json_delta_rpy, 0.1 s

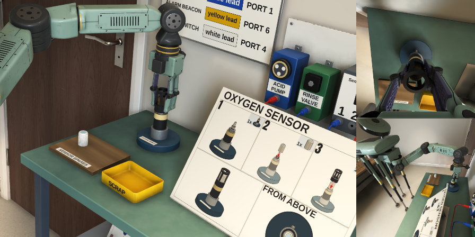R 827 0 133, 0 0 -100, 13 -99 0, 40. Base. Camera -187 -857 688, 72 56 -41, 65 -75 11

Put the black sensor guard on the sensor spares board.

{"arm": {"position": {"x": -0.2, "y": 0.2, "z": 0.7}, "rotation": {"roll": 0.0, "pitch": 0.0, "yaw": 11.5}, "grip": 0.26}}
